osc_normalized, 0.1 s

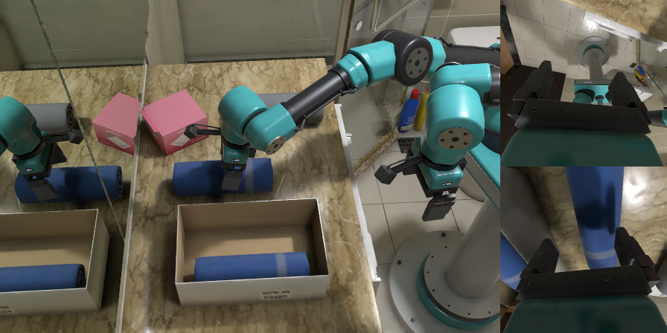R 860 -155 113, 18 -4 -98, -28 -96 -1, 94. L 581 158 297, 0 0 -100, -18 -98 0, 94. Camera 1064 587 1093, -20 -58 -79, -94 34 -1

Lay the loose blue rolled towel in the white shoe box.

[0.007, -0.017, -0.058, -0.002, 0.011, 0.005, -1.00, 0.000, 0.001, 0.000, 0.000, 0.000, 0.000, -1.00]
